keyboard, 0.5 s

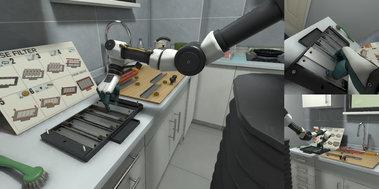R -136 333 591, -1 100 -3, -46 -4 -89, 20, tips 15 22 124, 15 69 125, 7 45 62, -10 43 56, -22 41 51. Base. Camera 359, -1 43 91, 100 2 0

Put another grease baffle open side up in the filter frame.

> d1 f1 z7 thumb -1 -25 5 index -3 24 5
